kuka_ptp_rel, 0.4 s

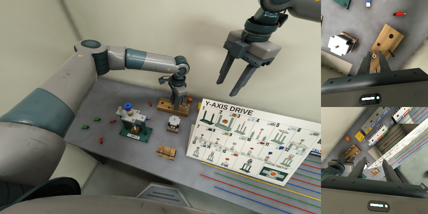R joints 111 41 -88 116 -69 97 -43, 504 -180 1107, 0 0 -100, -87 -50 0, 61. L joints 90 13 -102 89 -90 78 14, 612 -3 849, 0 0 -100, 88 48 0, 27. Torso joints 676. Base. Head 9 50. Camera 133 10 1397, 63 10 -77, 15 -99 0

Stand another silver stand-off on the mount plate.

L: PTP_REL {A1 -0.16, A2 -0.02, A3 -0.06, A4 -0.16, A5 -0.08, A6 -0.07, A7 -0.12}
